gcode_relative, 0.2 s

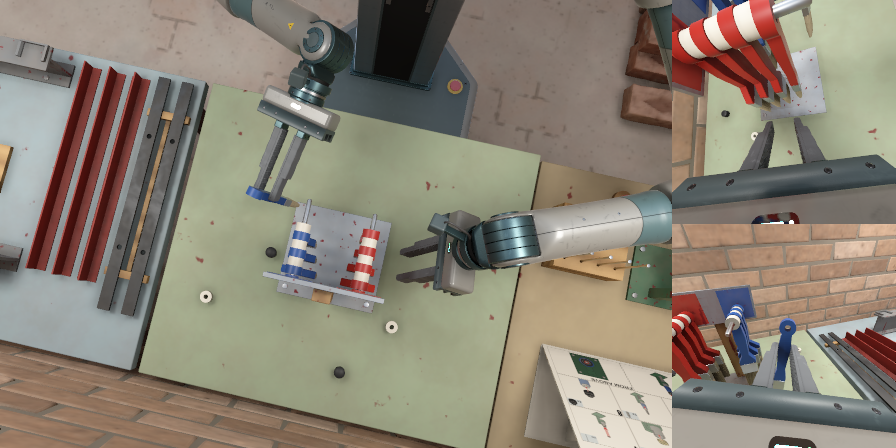R 460 -173 197, 93 -20 -29, -27 -94 -22, 22. L 531 97 122, 21 -44 -87, -98 -4 -21, 38. Base. Camera 594 -15 1166, -10 -3 -99, -22 98 -1

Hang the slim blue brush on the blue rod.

T1 G91 G1 X-22.2 Y32.4 Z2.8 A-6.1 B-3.1 C6.0 S0.0
T2 G91 G1 X50.8 Y2.1 Z-18.6 A0.8 B5.6 C11.4 S37.6
